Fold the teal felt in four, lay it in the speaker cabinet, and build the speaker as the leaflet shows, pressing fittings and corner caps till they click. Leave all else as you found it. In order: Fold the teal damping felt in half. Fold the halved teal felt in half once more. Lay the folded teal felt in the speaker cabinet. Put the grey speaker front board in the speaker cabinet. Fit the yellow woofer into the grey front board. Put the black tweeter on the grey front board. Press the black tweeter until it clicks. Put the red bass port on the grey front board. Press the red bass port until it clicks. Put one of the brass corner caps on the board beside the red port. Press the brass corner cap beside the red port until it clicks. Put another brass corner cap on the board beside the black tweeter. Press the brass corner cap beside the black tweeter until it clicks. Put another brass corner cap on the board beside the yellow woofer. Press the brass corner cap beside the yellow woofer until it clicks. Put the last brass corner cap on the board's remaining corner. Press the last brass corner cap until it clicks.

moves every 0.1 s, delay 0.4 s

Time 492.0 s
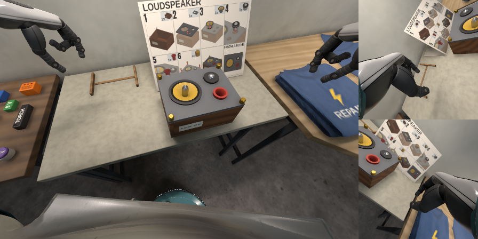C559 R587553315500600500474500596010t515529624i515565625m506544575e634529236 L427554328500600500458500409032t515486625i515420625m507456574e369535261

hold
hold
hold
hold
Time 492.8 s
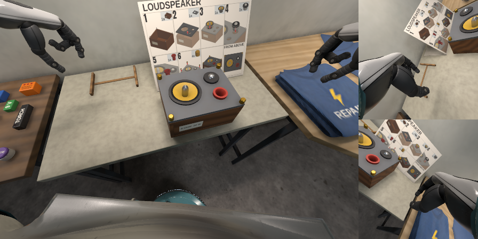C559 R587553315501600500474500596010t515529624i515565625m506544575e634529236 L427554328500600500459500409032t515486625i515420625m507456574e369535261

hold
hold
hold
hold
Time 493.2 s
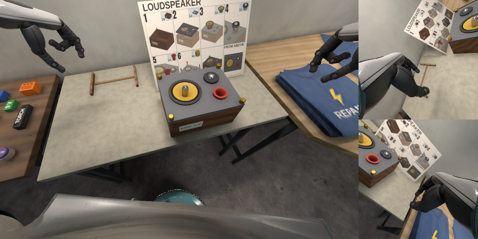C559 R587553315501600500474500596010t515529624i515565625m506544575e634529236 L427554328500600500459500409032t515486625i515420625m507456574e369535261

done
